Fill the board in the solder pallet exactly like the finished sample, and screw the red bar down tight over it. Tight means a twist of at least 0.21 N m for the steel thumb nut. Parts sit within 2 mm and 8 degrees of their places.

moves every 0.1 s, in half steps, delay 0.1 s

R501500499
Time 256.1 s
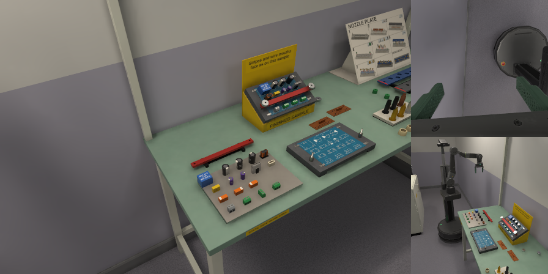C538 R329596398500600500562500422110e362517313

B500499501
R501498499 B502497502
B504493505
B506489508
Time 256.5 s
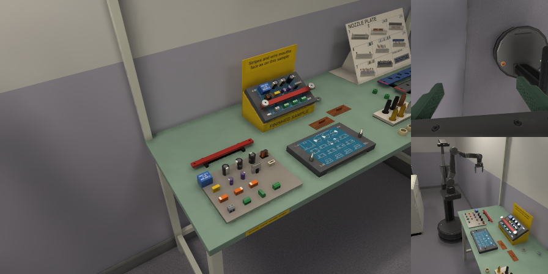C538 R329596397500600500563500422110e362517313

B507485510
B509482513
B511479515
B513475518
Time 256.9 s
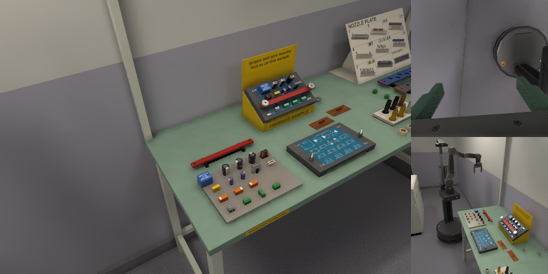C538 R333596393500600500565500424110e367517310

B514472520
B516469523
B518466525
B520462527
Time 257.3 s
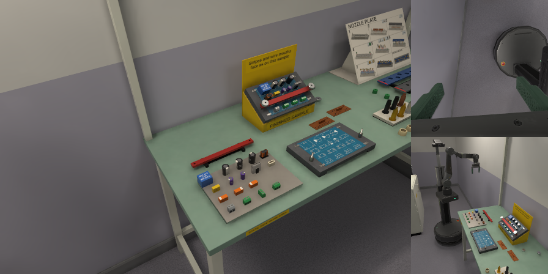C538 R339596385500600500570500428110e378517305

B521459529
B522457531
B524455533
B526452535
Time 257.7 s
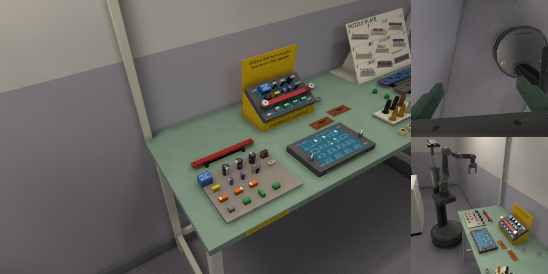C538 R349596375500600500576500435110e394517299

B527449537
B529447539
B530445540
B531443541
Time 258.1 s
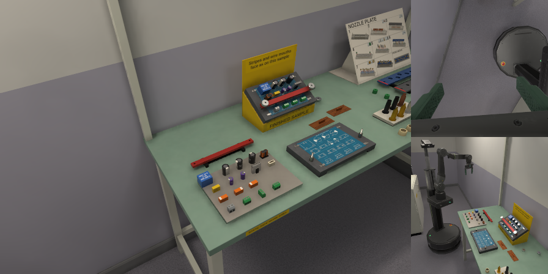C538 R362596363500600500583500444110e415517293

B532441543
B533439544
B533438545
B534437546
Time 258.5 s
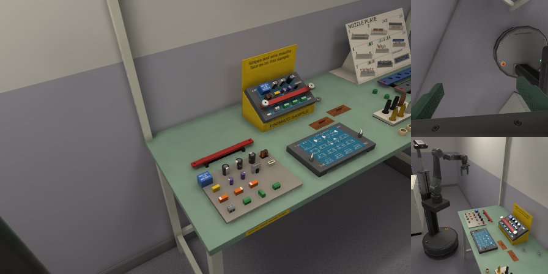C538 R379596352500600500589500455110e440517289

B535436547
B536435548
B537434548
B537433549
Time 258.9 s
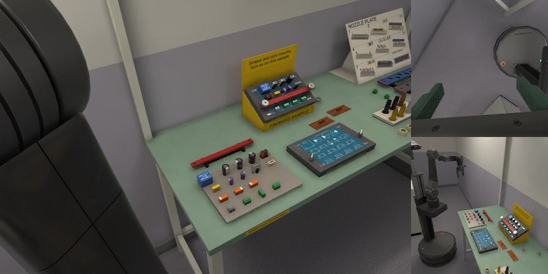C538 R399596342500600500595500468110e468517289

B537433549
B537433549
R502500502 B537433549
B536433549
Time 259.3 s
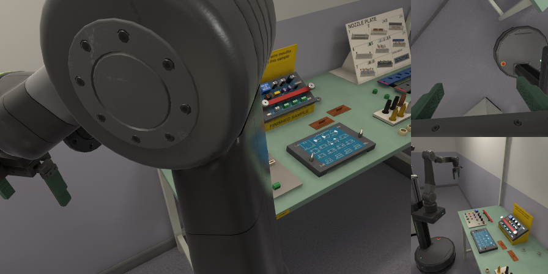C538 R421596335500600500598500483110e497517293

B536433549
B536434549
B536434548
B536435547
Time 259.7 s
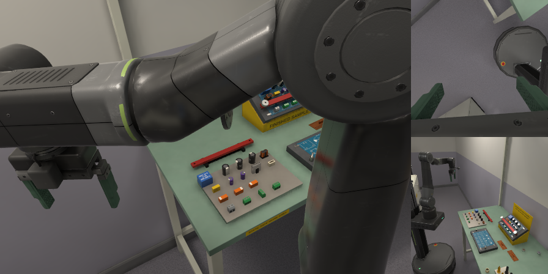C538 R443596331500600500600500497110e525517301

B535436546
B534438545
B533439544
B532441544
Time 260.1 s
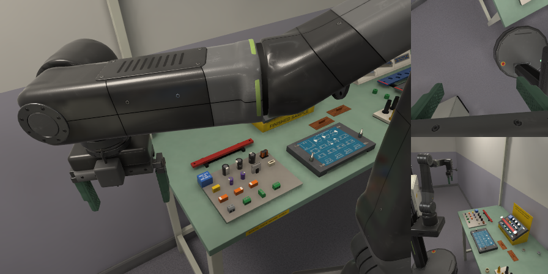C538 R465596331500600500599500511110e551517312

B531443542
B530444541
B529446539
B528448537
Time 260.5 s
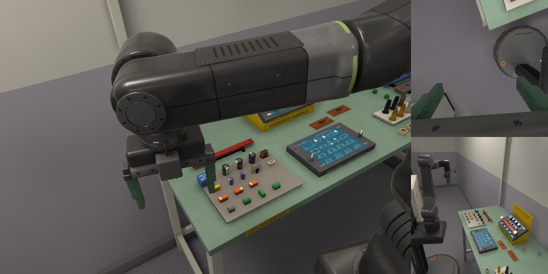C538 R484596333500600500597500524110e572517325

B527451535
B525454534
B523456532
B521459530
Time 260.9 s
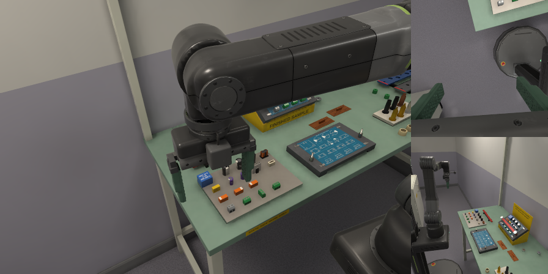C538 R500596338500600500594500534110e589517339

B520462528
B519465526
B517467523
B515471521
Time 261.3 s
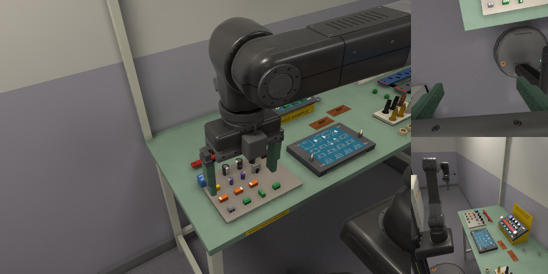C538 R512596341500600500591500541110e601517351

B513474519
B511478516
B510481513
B508484511
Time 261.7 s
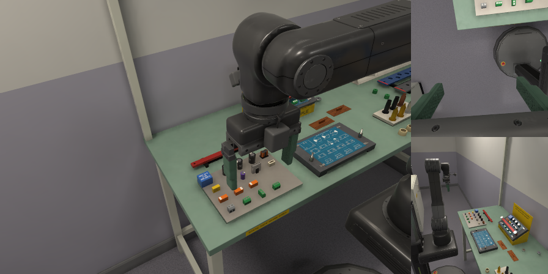C538 R520596345500600500589500546110e609517359

B506488509
B504492506
B502495503
hold
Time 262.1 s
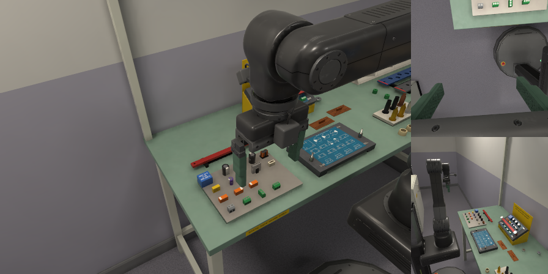C538 R524596346500600500588500548110e612517363

hold
hold
hold
hold
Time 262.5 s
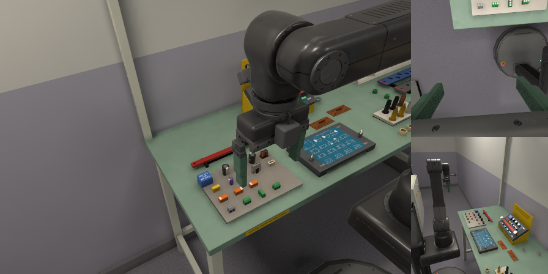C538 R524596346500600500588500548110e612517364

R519506530502500501500
R534516557
R547520580505500503500
R552524591508500506500
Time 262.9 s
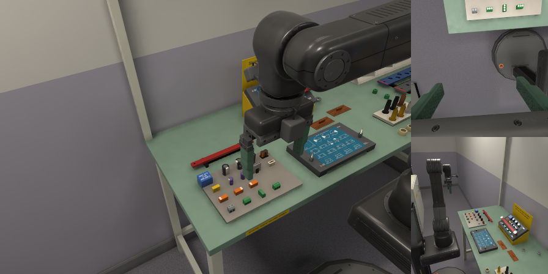C538 R528598354499600501588500548110e616516366

R556526596510500507500
R556526596511500505500
R553524596513500506500
R553524596513498506500
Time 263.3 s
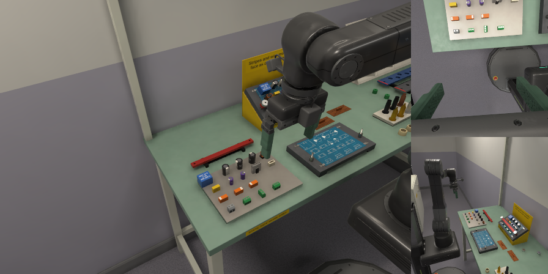C538 R540604374495600508588500548110e629515371

R554526595513498506500
R554526595513500506500
R553526596513500506500
R553524596511500505500
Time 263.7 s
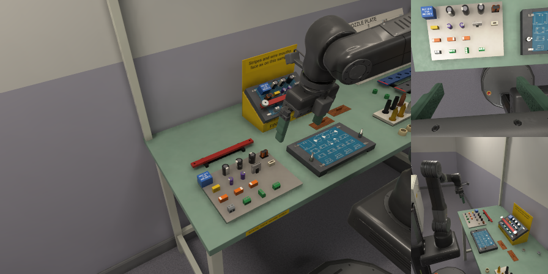C538 R552610394490598517587500549110e640515372

R553526596511500505500
R553526596513500506500
R554526595513500506500
R554524595513500506500
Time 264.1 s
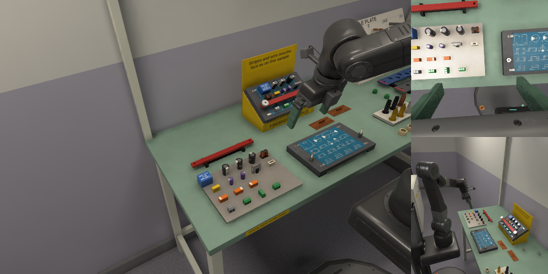C538 R564615414486596524587501549110e646516370

R553524596513500506500
R553524596513500506500
R553526596513500506500
R552526598513500506500
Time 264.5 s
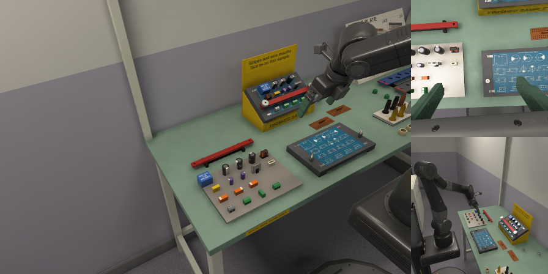C538 R575621434481593531587501550110e645516366

R552524598513500506500
R553524596513500506500
R553524596511500505500
R551524595511502502500
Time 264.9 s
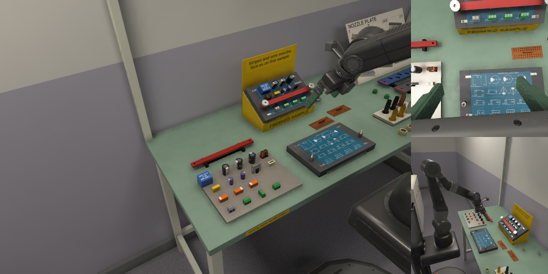C538 R587626454476589538586501551110e636515369

R548522586509502501500
R539518570506500502500
R523510540
hold
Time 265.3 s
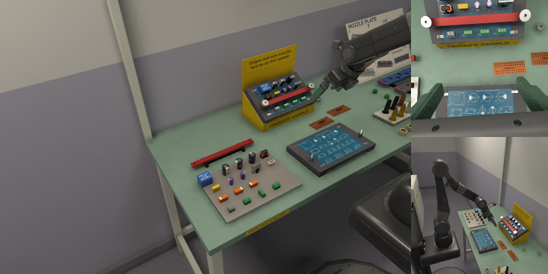C538 R597631471475587543586501551110e628515380

R502498501
hold
hold
R479498478498502499500
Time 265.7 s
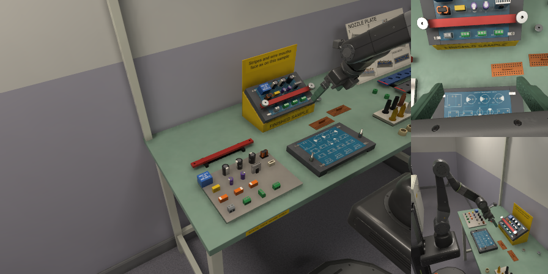C538 R597631471475587543586500550110e628515382

R455494455495502497500
R440490435492502494500
R432492425486502493500
R429492420484500492500
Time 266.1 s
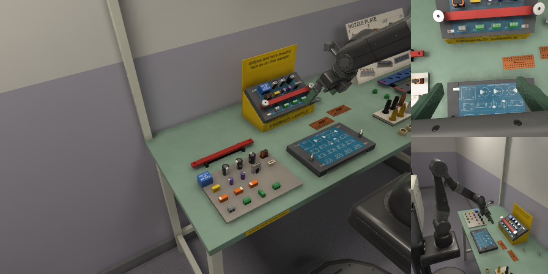C538 R587630461478589539587500549110e629515378

R426492421484500492500
R426490421483502493500
R426490421481502492500
R427490419481502492500
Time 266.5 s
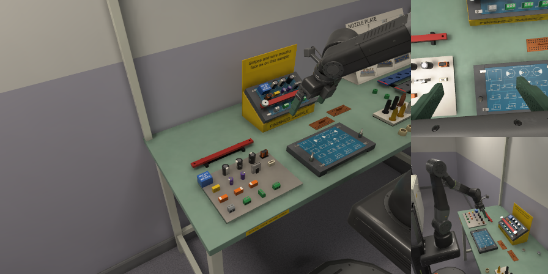C538 R571628444485595529588499548110e629515375

R427490419481500492500
R427490419481500492500
R427490419481502492500
R427490419481502492500
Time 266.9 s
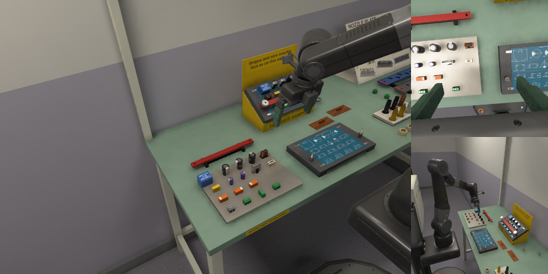C538 R555625427491598517588499547110e624515375

R427490419481500492500
R427490419481500492500
R427490422483502493500
R435490432487502494500
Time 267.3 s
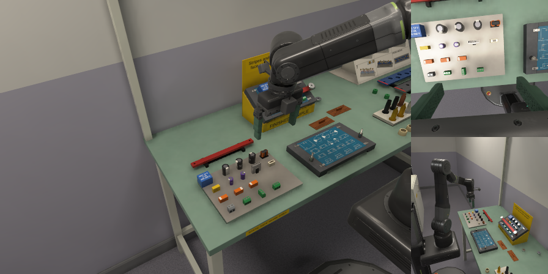C538 R539623411498600505589499546110e615516376

R449492446491500496500
R474496468
R492498490
hold
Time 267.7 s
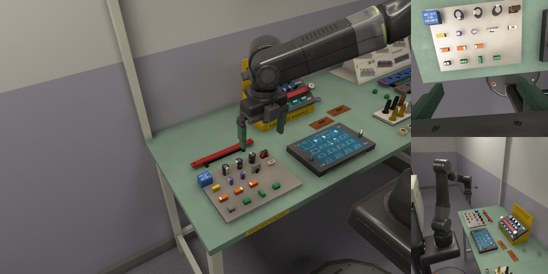C538 R530622401501600501589499545110e607518375

hold
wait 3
R504498501
hold
hold
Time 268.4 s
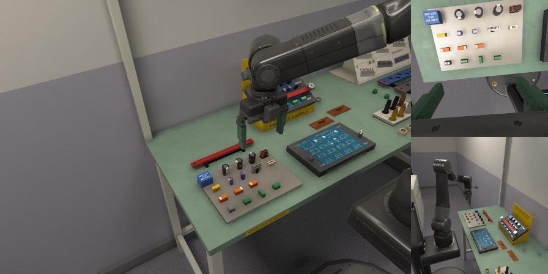C538 R530622401500600500589500545110e607518375

hold
R477490501500508500460
R453486505500520500460
R443508505500542500460
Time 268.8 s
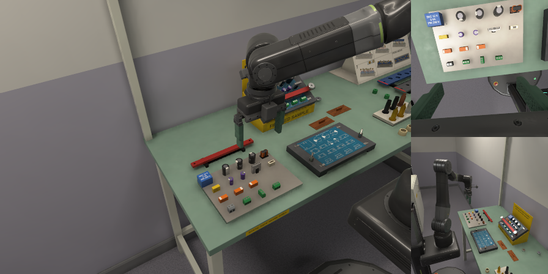C538 R527620402500600500591500542110e605518375

R446538505500564500500
R459564504501572503460
R477578501501574503460
R490582500499574502467
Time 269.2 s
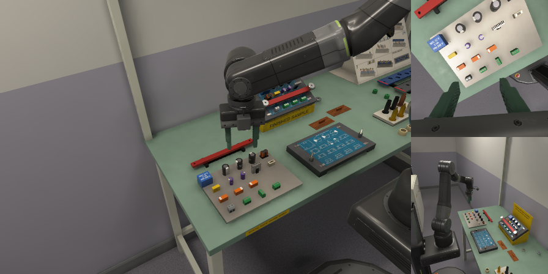C538 R516630403500600500600500497049e593523377

R494584501500574500500
R496584502500572500500
R497584501502572501500
R500586500501574503500
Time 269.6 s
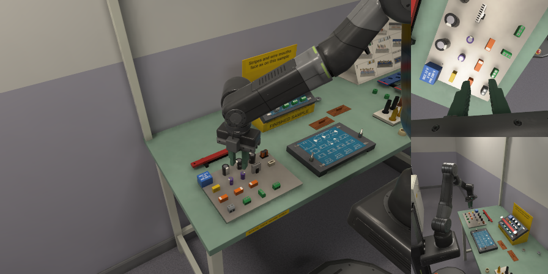C538 R515649403501600500583499445027e581528378

R500584500501570503500
R502578501500554500500
R503566499500534500500
R503538499500516500500
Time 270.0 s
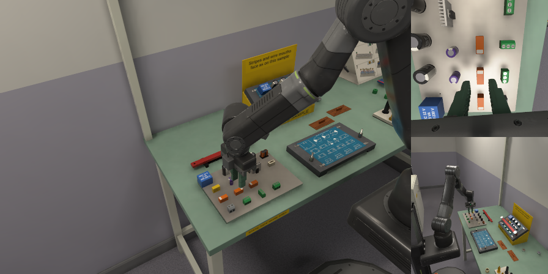C538 R514667403501600500551500414027e570536380

R503512499
hold
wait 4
R501496498
hold
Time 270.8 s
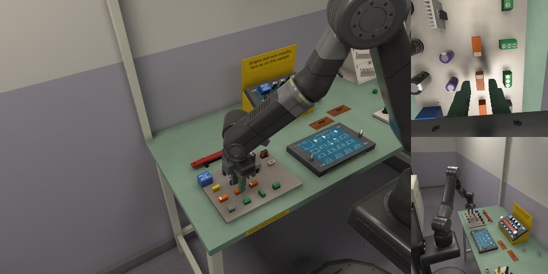C538 R514670403501600500547500412027e566538380

R503498499
hold
R502502501
R503512499
R503524499
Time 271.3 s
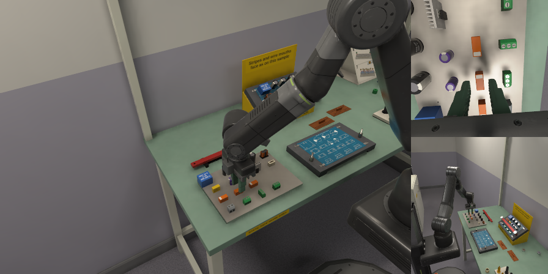C538 R514670403501600500547500412027e566538380

R503526499
R502520501501500503500
R503510499
hold
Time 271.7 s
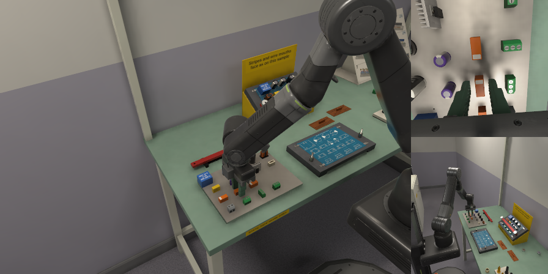C538 R514675403500600500547500412027e563541380

hold
R502498501500500500473
hold
hold
hold
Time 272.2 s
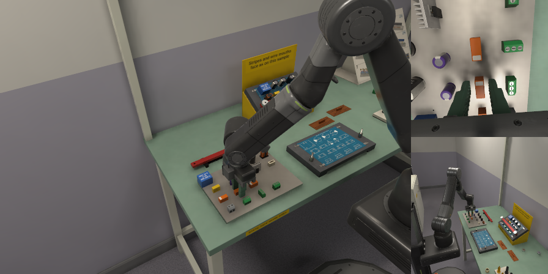C538 R514675403500600500547500412018e563541380

hold
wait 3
R501488498
R504474501500498500500
R520452509500490500500
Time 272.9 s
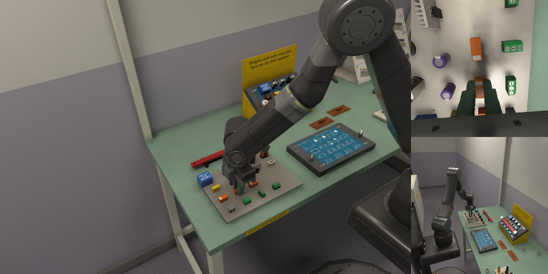C538 R514675403500600500547500412012e564540380

R540438520500478500500
R562442530500456500500
R576456537500438500500
R582472539501428498500
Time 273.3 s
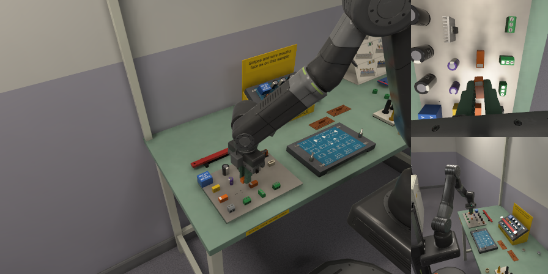C538 R522664406499600500562501422012e574532381

R584480540501426498500
R584486540501426498500
R584488540500426500500
R586492541498426499500
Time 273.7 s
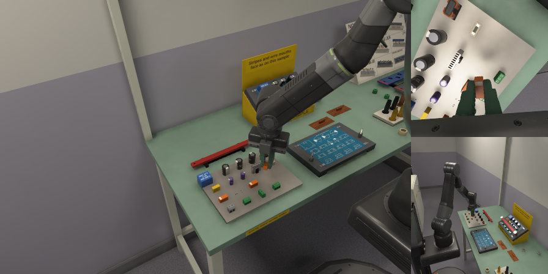C538 R540659415499600500594501465012e587526385

R584494543501426498500
R583496542501426498500
R584496540501424498500
R586498541500424500500
